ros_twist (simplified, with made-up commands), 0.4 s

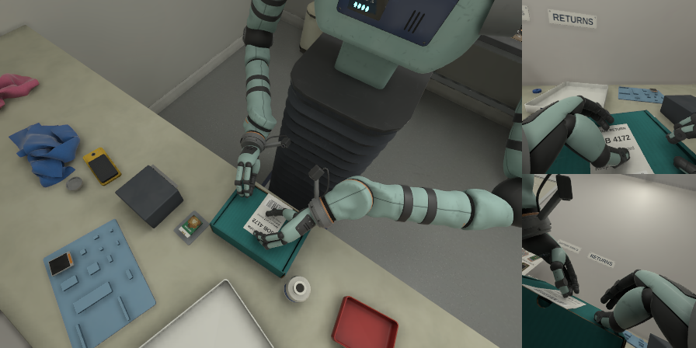R 408 -75 88, 71 46 -53, 62 -5 79, 13, tips 13 27 104, 17 54 106, 4 53 105. L 451 0 86, 14 -75 -65, -99 -12 -8, 40, tips 13 -12 104, 18 -67 105, 5 -62 103. Base. Camera 611 58 638, -42 -22 -88, -55 83 6

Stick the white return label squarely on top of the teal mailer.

right_twist: {linear: {x: 0.000, y: 0.000, z: 0.000}, angular: {x: 0.00, y: 0.00, z: 0.00}}
right_gripper: {position: 0.018}
right_thumb: {thumb_x: -0.004, thumb_y: -0.005, thumb_z: 0.002}
right_index: {index_x: 0.000, index_y: 0.000, index_z: 0.000}
right_middle: {middle_x: 0.000, middle_y: 0.000, middle_z: 0.000}
left_twist: {linear: {x: 0.023, y: 0.001, z: 0.000}, angular: {x: 0.00, y: 0.00, z: 0.00}}
left_gripper: {position: 0.045}
left_thumb: {thumb_x: 0.000, thumb_y: 0.000, thumb_z: 0.000}
left_index: {index_x: 0.000, index_y: 0.000, index_z: 0.000}
left_middle: {middle_x: -0.005, middle_y: -0.011, middle_z: 0.003}
cmd_vel: {linear: {x: 0.000, y: 0.000}, angular: {z: 0.000}}
